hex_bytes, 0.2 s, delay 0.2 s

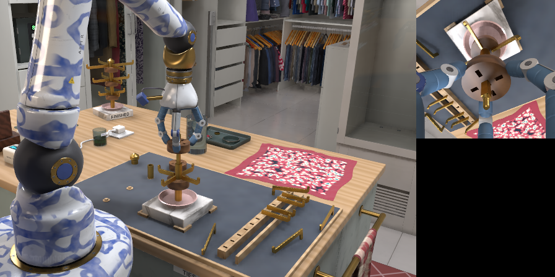R -60 367 1002, 0 100 1, 7 -1 100, 51, tips 0 -32 146, 29 17 146, -29 17 146. Base. Camera 572, 1 34 94, 100 -3 0

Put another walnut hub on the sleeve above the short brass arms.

7FD80386A800800800BFA800800800800800800800800800800800800
